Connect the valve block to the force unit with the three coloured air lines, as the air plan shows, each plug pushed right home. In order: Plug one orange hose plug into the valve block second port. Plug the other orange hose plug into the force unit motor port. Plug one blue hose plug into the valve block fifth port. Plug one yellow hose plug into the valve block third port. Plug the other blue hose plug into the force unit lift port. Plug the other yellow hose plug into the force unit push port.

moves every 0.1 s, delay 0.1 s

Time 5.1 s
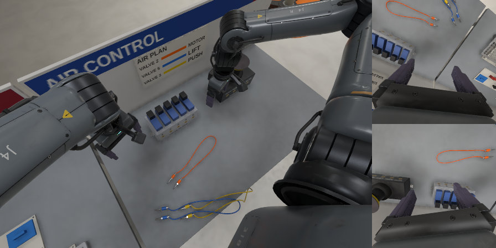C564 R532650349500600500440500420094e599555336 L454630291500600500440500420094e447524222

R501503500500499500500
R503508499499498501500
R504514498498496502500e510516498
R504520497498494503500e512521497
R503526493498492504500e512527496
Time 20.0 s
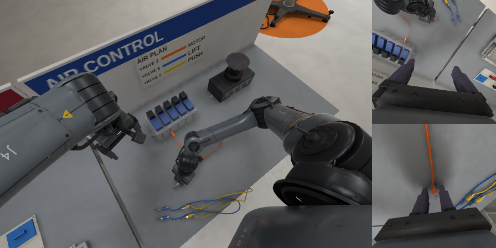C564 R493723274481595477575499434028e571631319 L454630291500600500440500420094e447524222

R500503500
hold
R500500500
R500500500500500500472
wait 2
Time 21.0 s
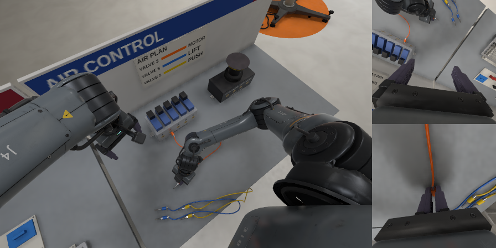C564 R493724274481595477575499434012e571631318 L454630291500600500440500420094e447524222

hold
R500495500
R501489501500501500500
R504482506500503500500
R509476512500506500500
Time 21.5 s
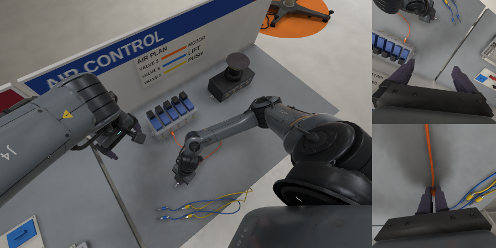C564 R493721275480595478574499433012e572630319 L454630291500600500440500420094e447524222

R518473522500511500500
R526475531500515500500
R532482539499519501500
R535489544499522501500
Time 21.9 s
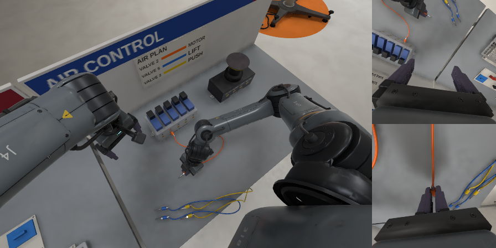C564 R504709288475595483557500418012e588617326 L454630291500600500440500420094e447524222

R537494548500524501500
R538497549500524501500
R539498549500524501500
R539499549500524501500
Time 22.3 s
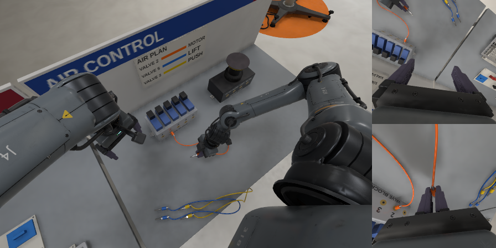C564 R519707307470595491527500404012e600603329 L454630291500600500440500420094e447524222

R539499549500525501500
R539499549500525500500
R540499549500524500500
R540499549501524501500
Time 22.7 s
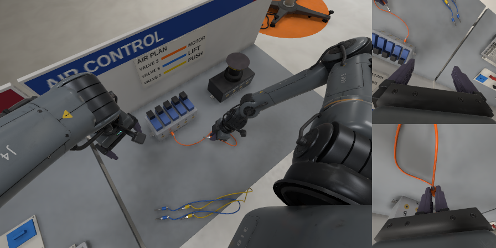C564 R536707329468595503490499401012e608585330 L454630291500600500440500420094e447524222

R540498549501524501500
R540498548500524500500
R540499548500524500500
R540500548501524500500
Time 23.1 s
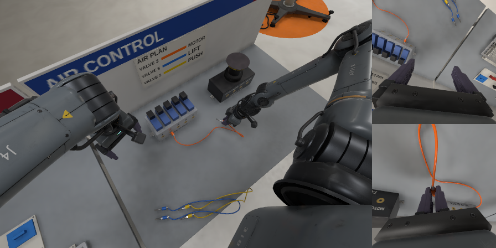C564 R554706350471594515454499411012e609574331 L454630291500600500440500420094e447524222

R539502546501523500500
R535506543501521500500
R528511538501518500500
R520514533501514500500
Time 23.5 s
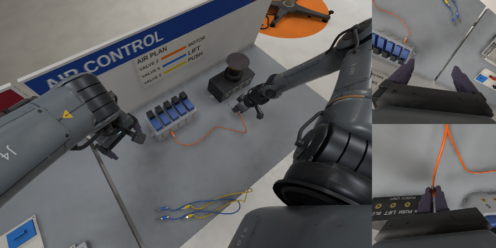C564 R572709372478594525425500434012e609574331 L454630291500600500440500420094e447524222

R509514528501510500500
R501513522500506500500
R496510517500503500500
R493506513
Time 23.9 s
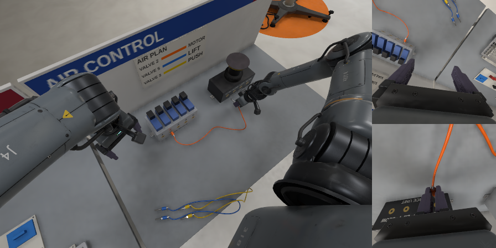C564 R574714381480594528419500442012e609582330 L454630291500600500440500420094e447524222

R493502509
R495500506
R498499504
hold
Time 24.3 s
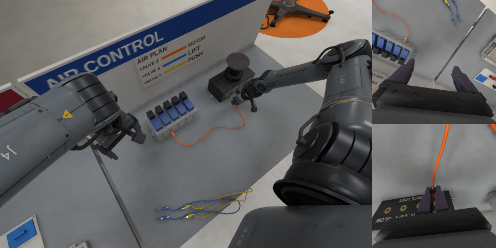C564 R571715385480594528418500442012e608586330 L454630291500600500440500420094e447524222

hold
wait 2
R498501503
R496501505
R495500506
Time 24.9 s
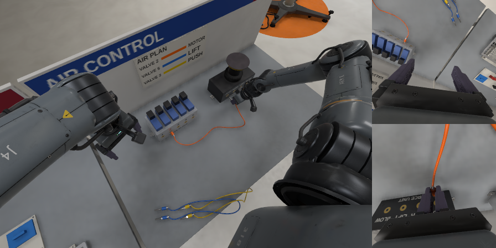C564 R571715386480594528418500442012e607587330 L454630291500600500440500420094e447524222

R497499506
R497500505
R497500504
R497500502
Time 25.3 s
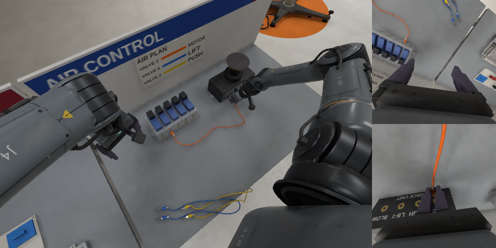C564 R569715388480594528418500442012e607589330 L454630291500600500440500420094e447524222

R499500501
R499500500500500500500
hold
R499500501
R497500503
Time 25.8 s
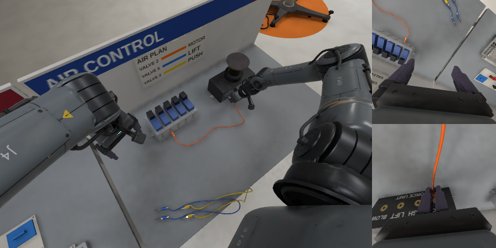C564 R569715389480594528418500442012e606589330 L454630291500600500440500420094e447524222

R495499506
R494499508
R492498510
R491498511
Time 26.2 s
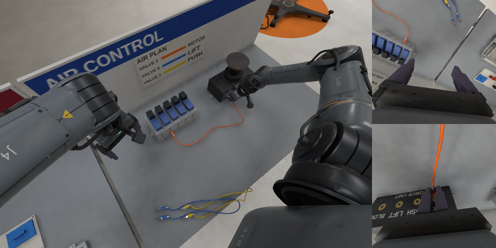C564 R567715391481594527418500442012e605591331 L454630291500600500440500420094e447524222

R491498512
R490497514e493506504
R488497516
R488496517
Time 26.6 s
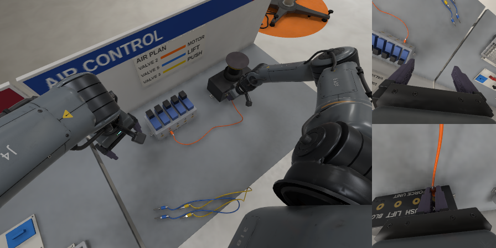C564 R567715392482595525419500442012e604592331 L454630290500600500440500420094e447524222

hold
R493498510
R496499505
R498499502
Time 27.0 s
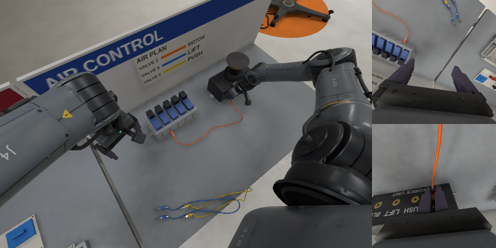C564 R566715393482595526418500442012e603593331 L454630291500600500440500420094e447524222

R499500500
R499500500
hold
hold
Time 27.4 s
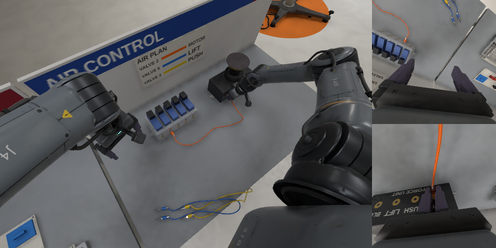C564 R566715393481594528418500442012e604592331 L454630291500600500440500420094e447524222

R498498502
R496497505
R493497509
R490496513
R490496514
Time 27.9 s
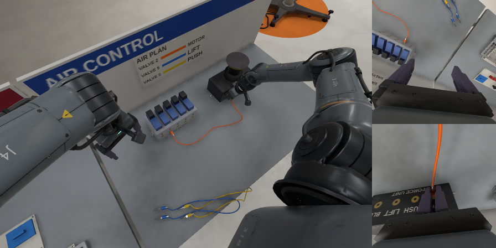C564 R566715394482595526418500442012e603592331 L454630291500600500440500420094e447524222

hold
R494498508
R498499503
R499500501
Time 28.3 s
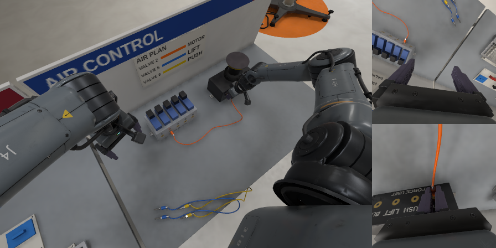C564 R566715394482595526418500442012e603593332 L454630291500600500440500420094e447524222

R500500499
R500500499
hold
hold
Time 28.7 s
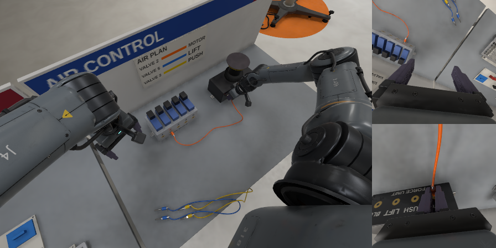C564 R566715393481594528418500442012e604592331 L454630291500600500440500420094e447524221

R500501499500500500516
hold
hold
hold
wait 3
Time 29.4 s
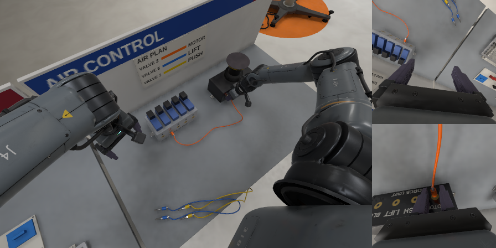C564 R566715393481594528418500442028e604592331 L454630291500600500440500420094e447524222

hold
hold
R501495499
R502490496
R501485490500499500500
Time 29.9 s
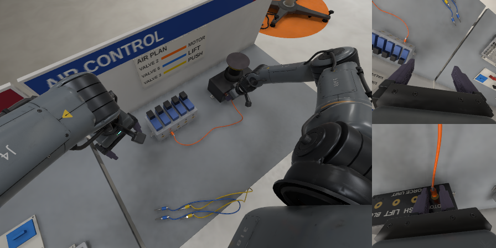C564 R566714393481594528418500442028e604591331 L454630291500600500440500420094e447524222

R497483482500497500500
R489485471500494500500
R480489461500492501500
R473495453500490500500
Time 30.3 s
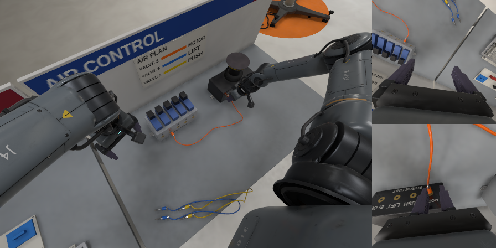C564 R564707385480594527421501438028e607581331 L454630291500600500440500420094e447524221

R468499449499489500500
R466501447499488500500
R466501447500488500500
R466500447500488500500
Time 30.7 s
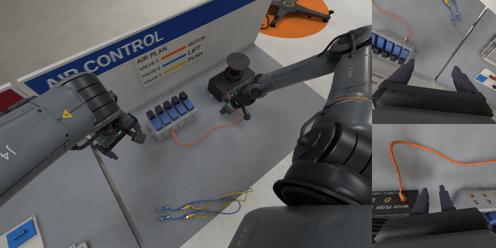C564 R551706363475594523432500426028e608578331 L454630291500600500440500420094e447524222

R466500447500488500500
R466500448500488500500
R465501448499487501500
R466501447499487501500
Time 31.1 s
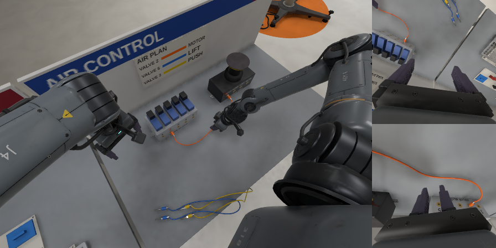C564 R534706336471594518449501414028e607587330 L454630291500600500440500420094e447524222

R467501447500488500500
R467501447500488500500e488533495
R466500447500488500500e484535495
R466500448500488500500
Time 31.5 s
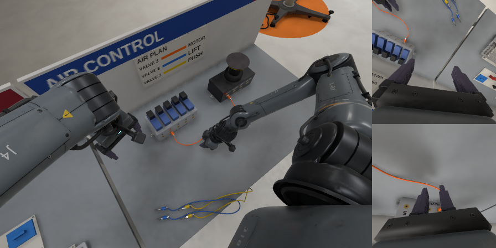C564 R519707313468594511467500406028e602601328 L454630291500600500440500420094e447524222

R466500447500488500500
R467500447500488500500
R467501447500488500500
R467501447499488500500
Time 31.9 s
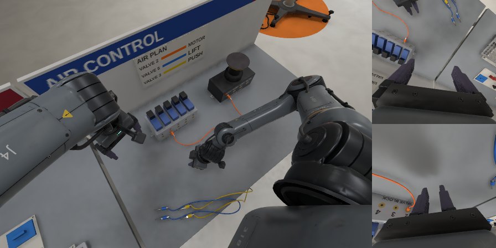C564 R505706292467594506482500402028e595615324 L454630291500600500440500420094e447524222

R466500447499488499500e463537481
R466500447500488500500e459534479
R467501447500489500500e460532476
R470503449500489500500
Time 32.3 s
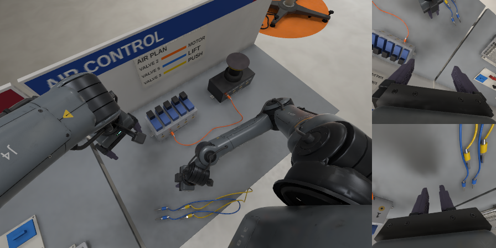C564 R490707269466594500501500400028e579632316 L454630291500600500440500420094e447524222

R471504454500490500500
R477507463500492500500
R483509473500495500500
R491509485500498500500
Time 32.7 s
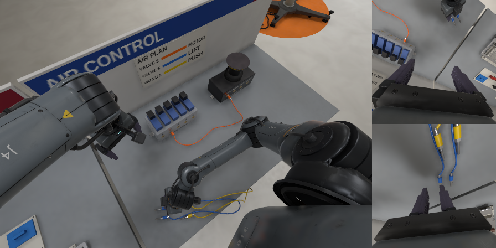C564 R478709249467594495516500401028e563642305 L454630291500600500440500420094e447524222

R496507493500499500500
R498504498
hold
hold
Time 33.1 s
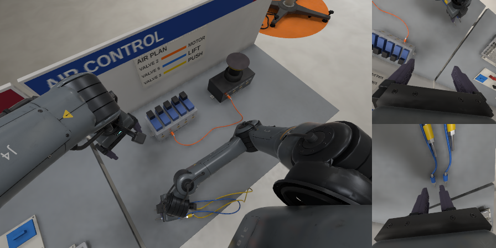C564 R475712244467594494518500402028e559644302 L454630291500600500440500420094e447524222

hold
R501504500
R500509500
R500515500e495497505
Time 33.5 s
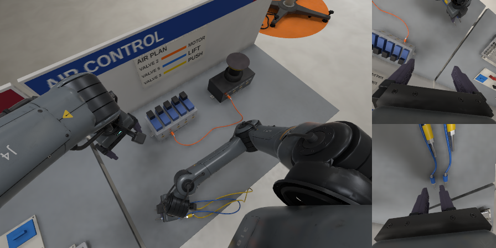C564 R475714244467594494518500402028e559643303 L454630291500600500440500420094e447524222

R500520500499500500500e494497506
R500520501
R501517501
R500512500
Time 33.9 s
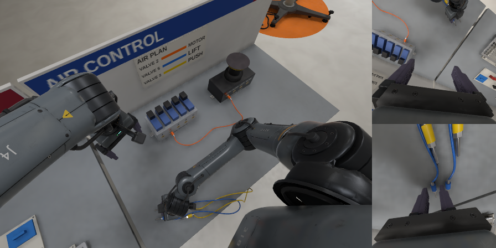C564 R475722244467594494518500402028e557643304 L454630291500600500440500420094e447524222

R500507500
R500503500
hold
hold
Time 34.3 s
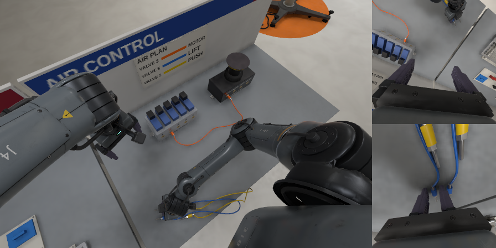C564 R475724244467594493518500402028e556643304 L454630291500600500440500420094e447524222

R500500500500500501471
hold
hold
hold
hold
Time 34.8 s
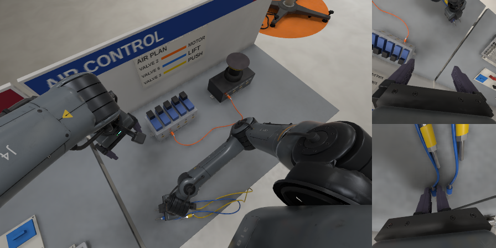C564 R475724244466594494518500402013e556643304 L454630291500600500440500420094e447524222

hold
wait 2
R500495500
R500489501
R503481507500503499500
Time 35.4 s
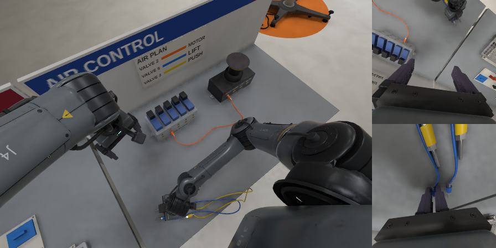C564 R475723244466594493518500402012e557642304 L454630291500600500440500420094e447524222

R507475514500505499500
R514473526500509500500
R519475537500513500500e530488516
R524482547500515500500
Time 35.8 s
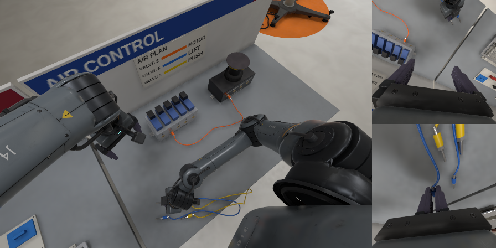C564 R481711255466594498505499400012e568639309 L454630291500600500440500420094e447524222

R526489553500518500500
R529494556500519500500
R529497557501519500500
R529498558501520500500e531470519
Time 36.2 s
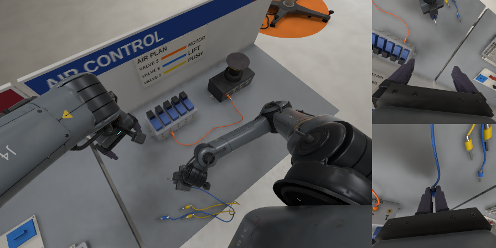C564 R492707276466594506480499402012e581632315 L454630291500600500440500420094e447524222

R529498557500520500500e527468518
R529498557500519500500
R529499556500519500500
R529499556501519500500
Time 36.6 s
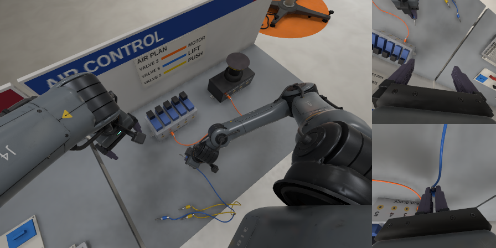C564 R506706305470594517449499414012e596615324 L454630291500600500440500420094e447524221

R529499556501519500500
R528502554500518500500
R526505551500517500500
R521510545500514500500
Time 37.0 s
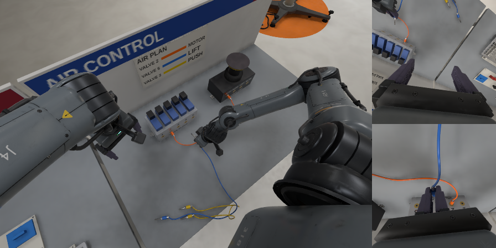C564 R517707326475594524429500429012e601605327 L454630291500600500440500420094e447524221

R514514539500511500500
R506515531500508499500
R498513524501505500500
R494509517e491508501
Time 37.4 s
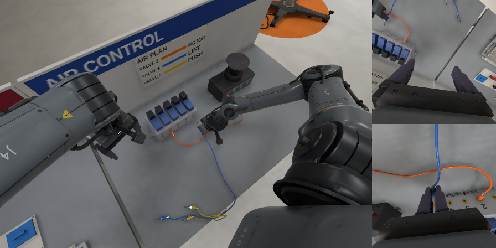C564 R522713343480594528419500442012e601605327 L454630291500600500440500420094e447524222

R493506512
R493502510500500500500
R495501506
R498500504
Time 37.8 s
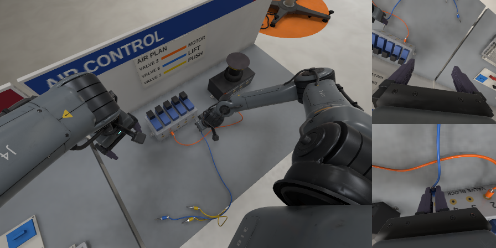C564 R519715347480594528418500442012e599607328 L454630291500600500440500420094e447524222

hold
hold
hold
hold
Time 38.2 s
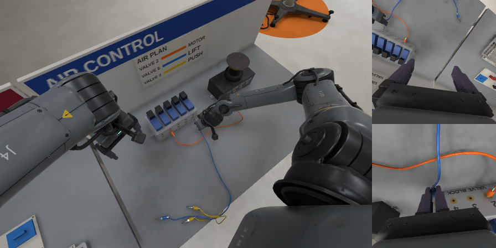C564 R519715348480594528419500442012e598607328 L454630291500600500440500420094e447524222

hold
hold
hold
hold
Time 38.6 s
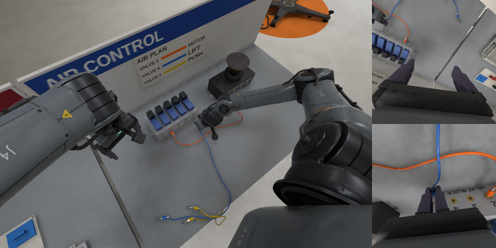C564 R519715348480594528419500442012e598607328 L454630291500600500440500420094e447524222

hold
hold
hold
hold
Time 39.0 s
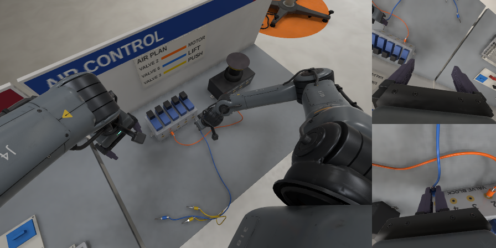C564 R519715348480594528419500442012e598607328 L454630291500600500440500420094e447524222

hold
hold
hold
R498500502
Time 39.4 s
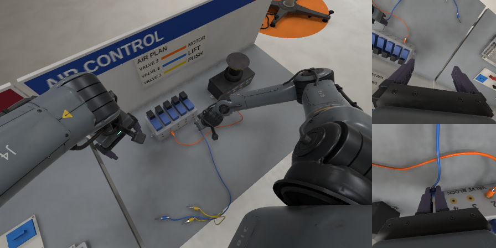C564 R519715348480594528419500442012e598607328 L454630291500600500440500420094e447524222

R496499504
R496499505
R496500506499501500500
R496500506
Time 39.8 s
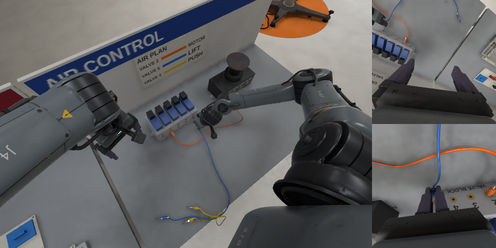C564 R518715350480594528418500442012e597608328 L454630291500600500440500420094e447524222

R496500505
hold
hold
hold
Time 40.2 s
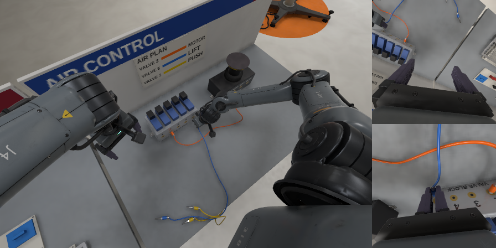C564 R517715351480594528418500443012e596609328 L454630291500600500440500420094e447524222

R498499503
R495499507
R494499509
R493498510501500500500
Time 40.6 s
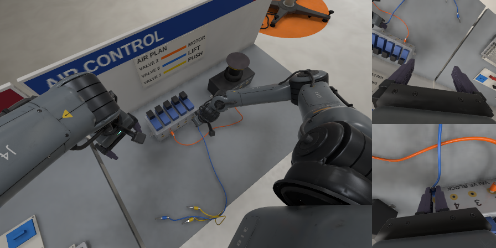C564 R516715353480594527418500443012e595609328 L454630291500600500440500420094e447524222

R492498511
R491497511
R490497513
R489497515
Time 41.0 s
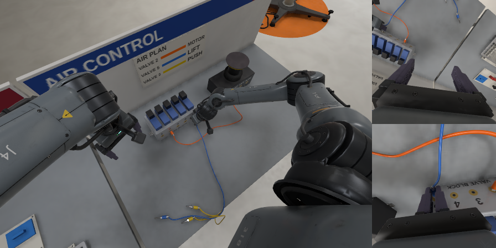C564 R514713356481595527419500441012e593608331 L454628292500600500441500419094e447522223

R490497514
hold
R496498506
R498499502
